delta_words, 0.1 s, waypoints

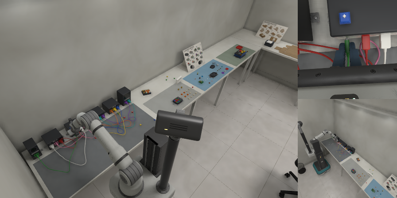R -573 1371 1046, -30 91 30, 70 0 72, 9. Base. Camera 1419, 4 66 75, 100 -6 0

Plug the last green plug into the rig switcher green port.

R left 10 down 2 away 10 tipaway 1 tipleft 1 close 9 B500500500
